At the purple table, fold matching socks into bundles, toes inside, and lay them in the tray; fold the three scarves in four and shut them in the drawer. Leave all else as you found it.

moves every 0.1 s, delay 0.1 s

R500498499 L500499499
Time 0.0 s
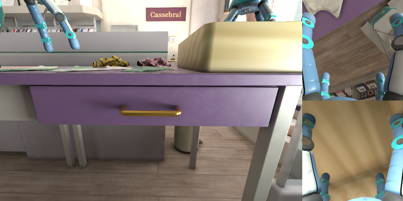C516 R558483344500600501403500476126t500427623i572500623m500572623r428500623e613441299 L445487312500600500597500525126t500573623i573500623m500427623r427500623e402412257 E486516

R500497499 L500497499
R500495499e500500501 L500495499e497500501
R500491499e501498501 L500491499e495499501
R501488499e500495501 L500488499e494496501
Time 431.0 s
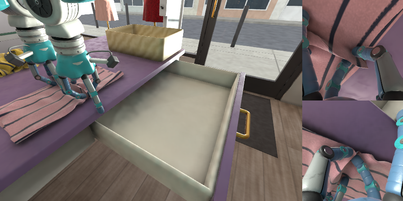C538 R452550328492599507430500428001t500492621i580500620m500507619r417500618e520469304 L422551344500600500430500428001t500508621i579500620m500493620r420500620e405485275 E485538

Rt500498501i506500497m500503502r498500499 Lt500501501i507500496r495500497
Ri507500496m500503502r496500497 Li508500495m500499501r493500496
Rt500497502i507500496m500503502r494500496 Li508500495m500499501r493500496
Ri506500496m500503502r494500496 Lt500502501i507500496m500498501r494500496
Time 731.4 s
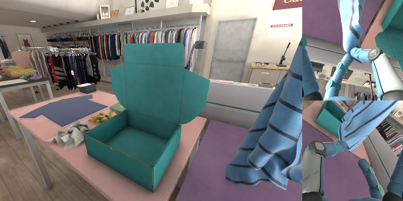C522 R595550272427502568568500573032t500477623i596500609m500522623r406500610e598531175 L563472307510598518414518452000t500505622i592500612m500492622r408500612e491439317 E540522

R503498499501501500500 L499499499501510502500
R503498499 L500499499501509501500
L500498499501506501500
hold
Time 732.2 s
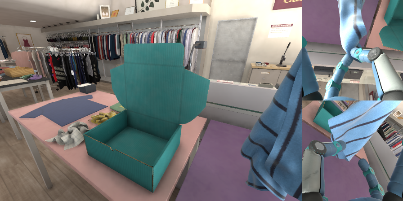C522 R596550272427501569569500573032t500477623i596500609m500522623r406500610e598531176 L563471307510598518407516467000t500505622i592500612m500492622r408500612e491440317 E540522

L499499499 E441507
E408511
E383514
E371515
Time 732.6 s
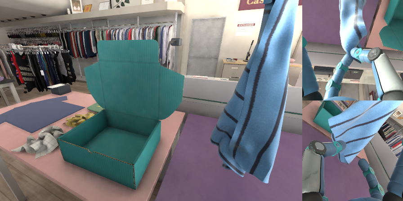C524 R585549292415501552552500585032t500477623i596500609m500522623r406500610e607530198 L545471319506598520415516449000t500505622i592500612m500492622r408500612e473439313 E528523

E374514
E391512
E421509
hold
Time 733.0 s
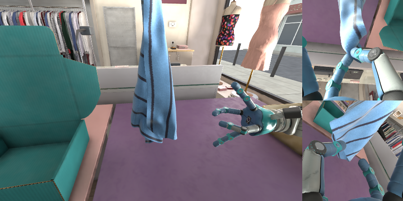C527 R539548328400501500500500600032t500477623i596500609m500522623r406500610e606529259 L491470331495598520454516412000t500505622i592500612m500492622r408500612e432438288 E497527

hold
hold
hold
hold
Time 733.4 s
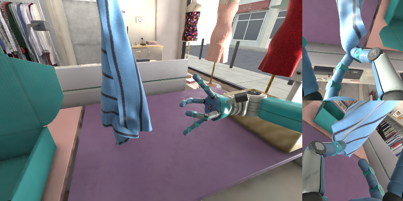C528 R524548333401501485485500599032t500477623i596500609m500522623r406500610e600529275 L476469328492598519468516407000t500505622i592500612m500492622r408500612e423437278 E488528

hold
hold
hold
hold
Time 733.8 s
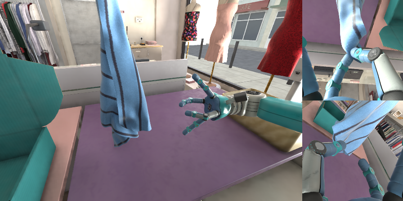C528 R524548333401501485485500599032t500477623i596500609m500522623r406500610e600529275 L476469328492598519468516406000t500505622i592500612m500492622r408500612e423437278 E488528

hold
hold
hold
hold
